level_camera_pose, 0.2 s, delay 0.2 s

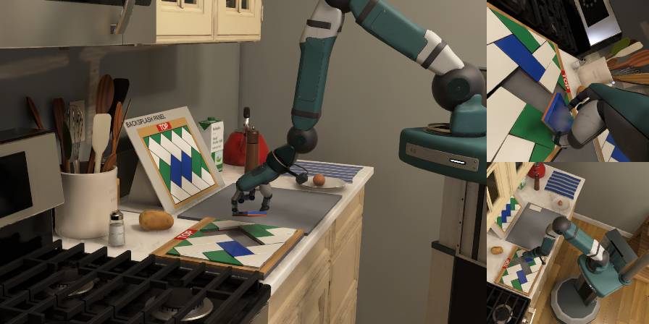R 31 464 1642, -5 94 33, -99 -1 -13, 31, tips 15 16 124, 15 81 125, 7 45 63. Base. Camera 540, 1 20 98, 100 -3 0
R508616660495594533401499487031t500500500i500500500m500500500 B500500500

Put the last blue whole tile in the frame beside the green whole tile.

R504618645496596526401500483017t500511499i501490499
